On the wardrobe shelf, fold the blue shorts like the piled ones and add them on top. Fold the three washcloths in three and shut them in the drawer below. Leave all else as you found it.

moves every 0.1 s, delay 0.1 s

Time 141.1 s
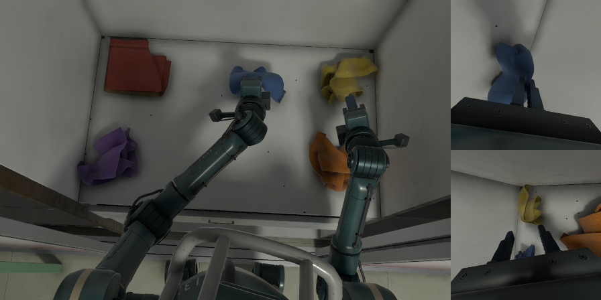C574 R583746344509561578531573439050e572757240 L525758368509558581494419558008e467742273

L493489506506500501500
L490492505
L486491506502500501500
L483492505502500501500
L479493505503499501500
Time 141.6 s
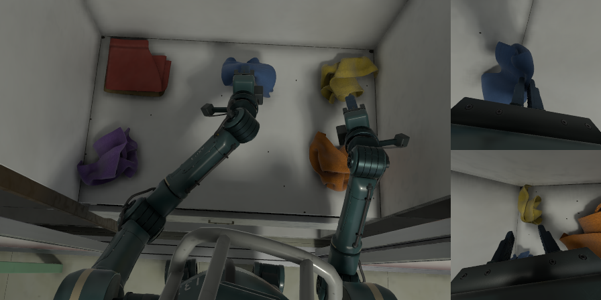C574 R583746344509561578531573439050e572757240 L519752371508552585496415552008e463742274

L476494505
L473495505502500501500
L471495505502500501500e476502500
L469497505502500501500e474501499
L468497505502500500500e475501498
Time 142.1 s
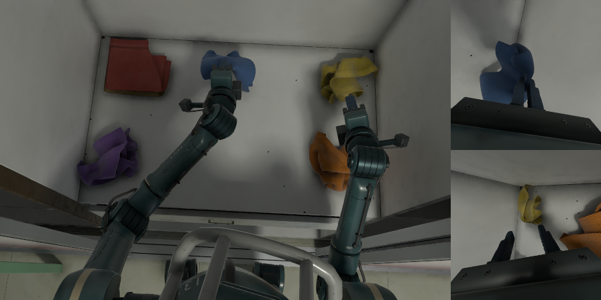C574 R583746344509561578531573439050e572758240 L506749374506548587497413549008e454744274

L474498504502500500500
L487499502
hold
hold
hold
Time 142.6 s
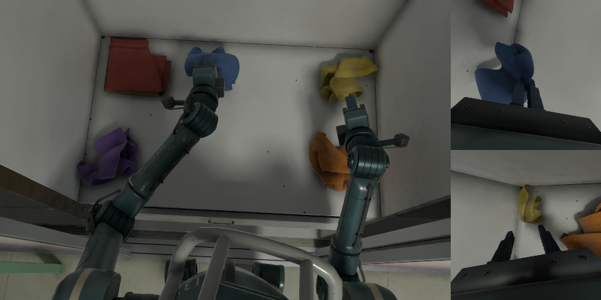C574 R583746344509561578531573439050e572757240 L497749375506547588497412547008e446744273

hold
hold
hold
hold
hold
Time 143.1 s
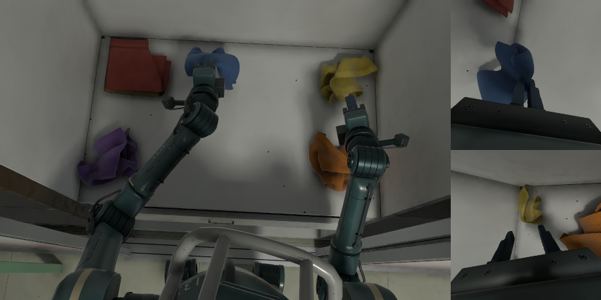C574 R583746344509561578531573439050e572757240 L497749375506547588497412547008e446744273

hold
hold
hold
hold
hold
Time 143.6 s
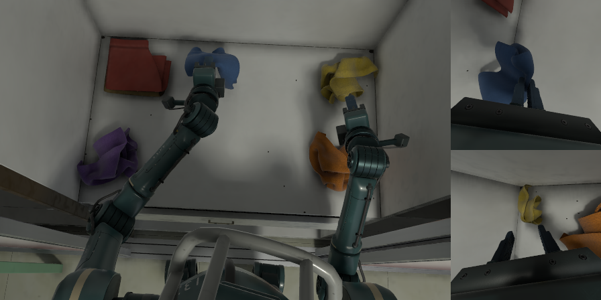C574 R583746344509561578531573439050e572757240 L497749375506547588497412547008e446744273

hold
hold
hold
hold
hold
hold
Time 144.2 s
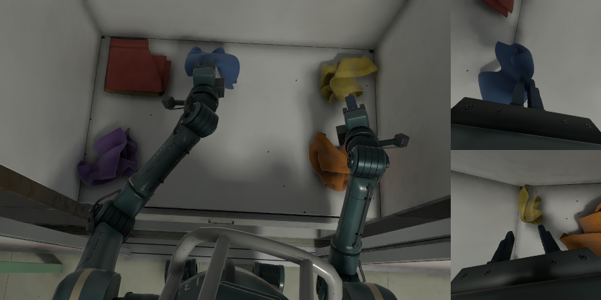C574 R583746344509561578531573439050e572757240 L497749375506547588497412547008e446744273

Le511506493
Le521510487
L501500499e525510485
Le524508487
hold
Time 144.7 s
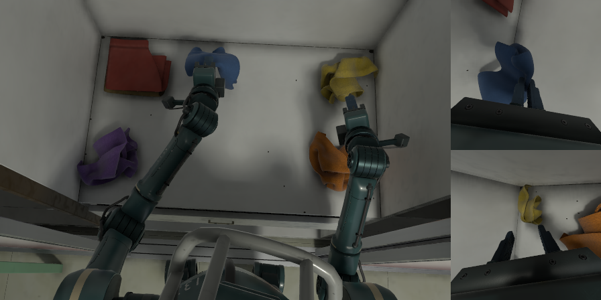C574 R583746344509561578531573439050e572757240 L497749375506547588497412547008e453747268

hold
hold
hold
hold
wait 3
L492494503500500501500
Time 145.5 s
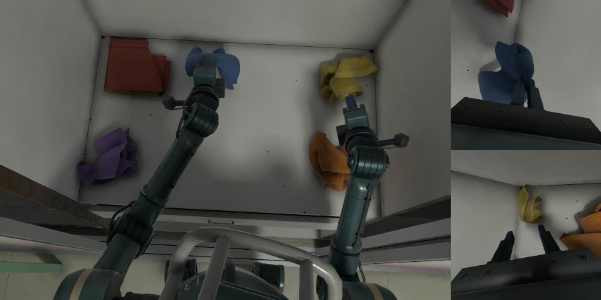C574 R583746344509561578531573439050e572757240 L497749375506547588497412547008e456749267

L484489507
L480487509500500502500
L479489508
L479490508500500502500
L479491508501500502500
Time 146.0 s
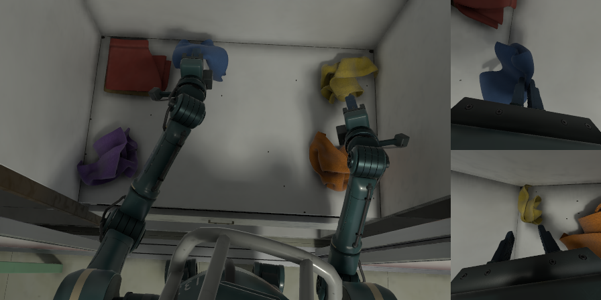C574 R583746344509561578531573439050e572757240 L489744379505547588499412547008e452747269

L479494509501500502500
L479496509500500502500
L477498510
L476499510
L475501510
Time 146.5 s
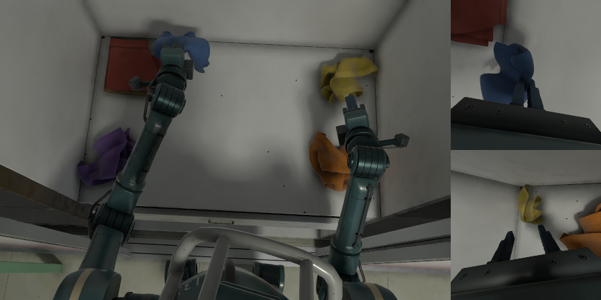C574 R583746344509561578531573439050e572757240 L477741383503547588502412547008e446745272

L473501511
L472501512e483494505
L472500512e483493505
L473501511e485493504
L474501511500499501500e487493504
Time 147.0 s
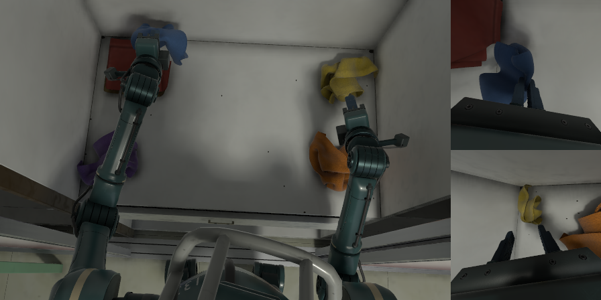C574 R583746344509561578531573439050e572758240 L463742389503547588502412547008e438742274

L476501510
L479501509
L484502507
L487502505
L491505504
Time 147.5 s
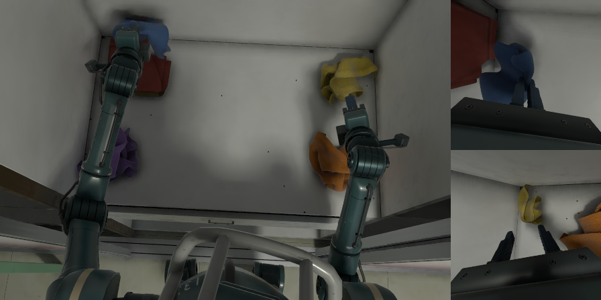C574 R583746344509561578531573439050e572757240 L452742394502547588502412547008e433739276

L494509503
L496514502
L497516501
L499511500
hold
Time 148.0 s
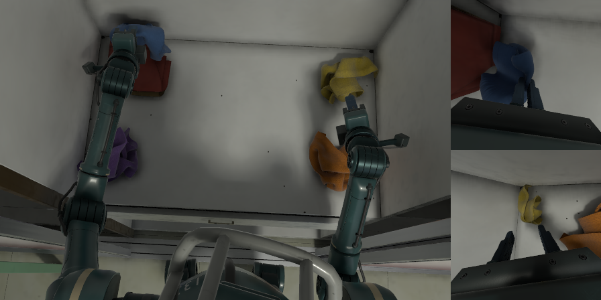C574 R583746344509561578531573439050e572757240 L449748395502547588502412547008e432739275

hold
hold
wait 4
L500499501e514505499
Le525509498
L501500500e529509498
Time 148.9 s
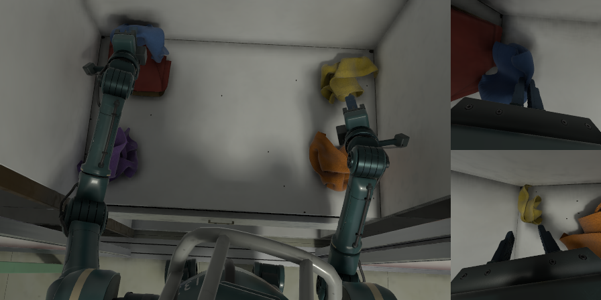C574 R583746344509561578531573439050e572757240 L449749396502547588502412547008e434740275

L501499500e528506498
Le528504499
Le520502499
hold
hold
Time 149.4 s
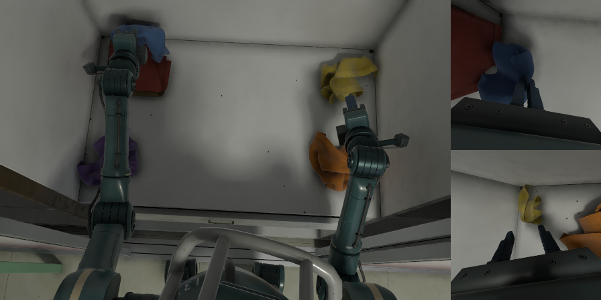C574 R583746344509561578531573439050e572758240 L449749395502547588502412547008e448743274

hold
hold
L499504497499500500500
L498509493498500500500
L498512492498500500500
L498511492498500500500
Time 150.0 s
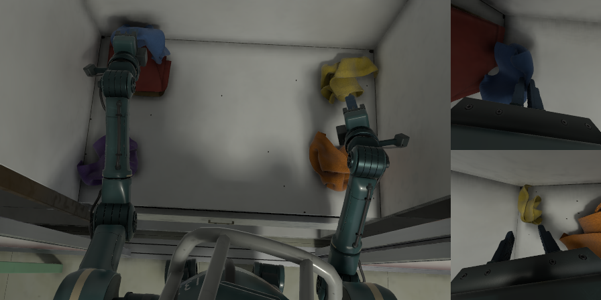C574 R583746344509561578531573439050e572757240 L449751394502549587502413549008e448744273

L498510492497500500500
L498510492497500500500
L498510493497500500500
L498511492497500500500
L498510492497500501500
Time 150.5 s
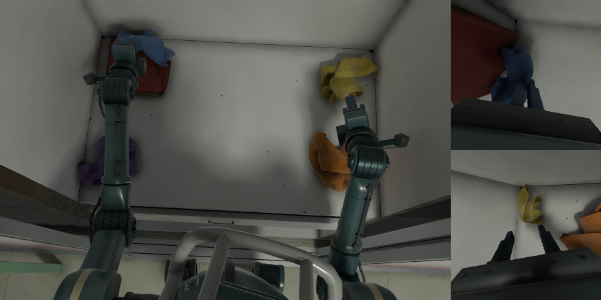C574 R583746344509561578531573439050e572757240 L448756390502553585502415553008e448746270

L498510492497500501500
L498509493497500500500
L498509492497500500500
L498509492496500500500
L498509492496500501500
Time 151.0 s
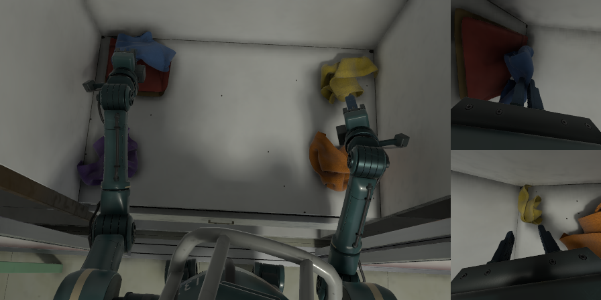C574 R583746344509561578531573439050e572757240 L447762386502558582502418558008e447748268

L498508493496500501500
L498508492496499500500
L498508492496499500500
L498509492496500500500
L498508493496500500500
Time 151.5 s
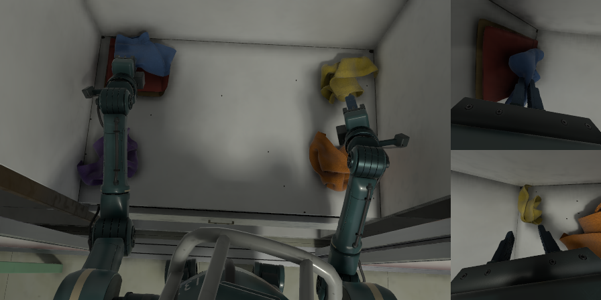C574 R583746344509561578531573439050e572757240 L446766382501563577502423563008e447749266

L498507493497500500500
L498504495498500501500
hold
L500500500
hold
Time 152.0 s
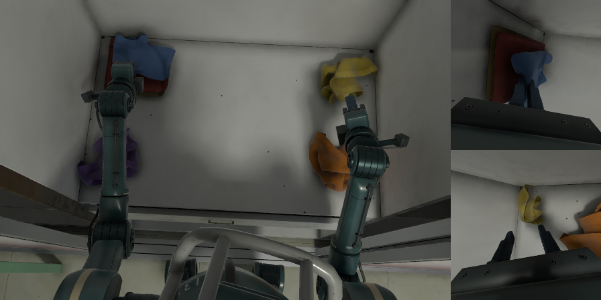C574 R583746344509561578531573439050e572757240 L445769379500567574503426567008e446750265

hold
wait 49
L499502498498500500500
L497505496496500500500
L496507495495500500500
L497507495495500500500
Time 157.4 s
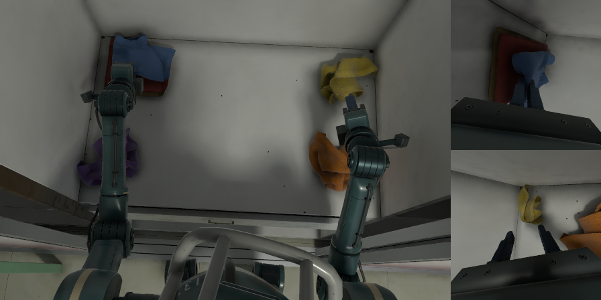C574 R583746344509561578531573439050e572757240 L444770378501569572503428569008e446749265

L497506495495500500500
L497506495495499501500
L497506495495499501500
L498506495495500500500
L497506495495500500500
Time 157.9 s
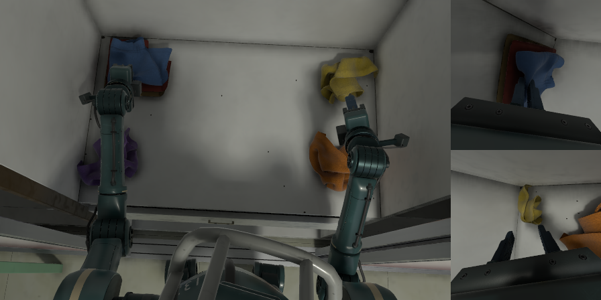C574 R583746344509561578531573439050e572757240 L443774375500576566503434575008e446749266

L497506495495500500500
L498504497
hold
hold
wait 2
L499500498497500501510
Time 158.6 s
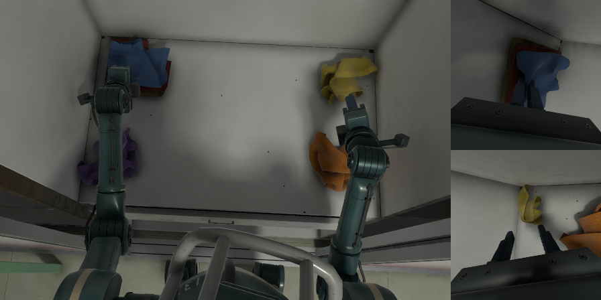C574 R583746344509561578531573439050e572757240 L442775374500579562503438579008e445748266

L499499497494500501509
L500498497493500501500
L500497497492500500507
L500498497492500500500
L500497497493499500513
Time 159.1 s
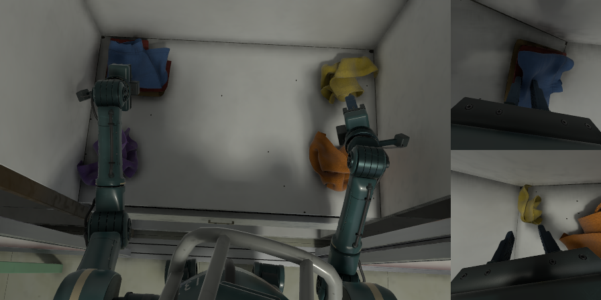C574 R583746344509561578531573439050e572757240 L442775372500585553503447585024e445746270

L500498497493499501500
L500498497493500501509
L500498497493500501500
L500498497493500500508
L500497497493500500500
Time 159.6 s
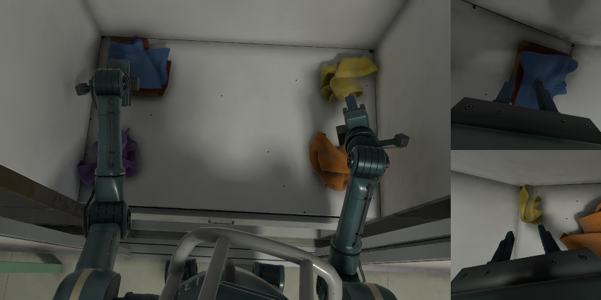C574 R583746344509561578531573439050e572757240 L442774371498591541503459591046e445743274

L500498497493500500500
L500499498
hold
hold
L500493501503500500494
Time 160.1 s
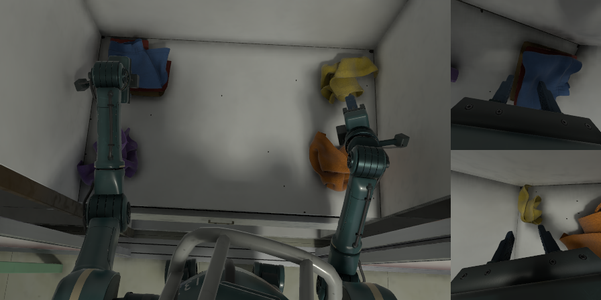C574 R583746344509561578531573439050e572757240 L442773370498594534504466594050e445740278

L501485503506500500487
L501483506508500500500
L501485509508500501493e497502498
L502489510508500501500
L502491512508499500492
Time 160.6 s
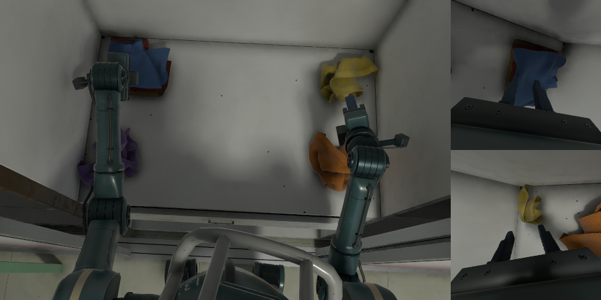C574 R583746344509561578531573439050e572758240 L443766373497589545504455589031e445741276

L503495515509499500500
L504498520510500500493
L506500526511500500500
L506499531511500500493
L507499532511500500500
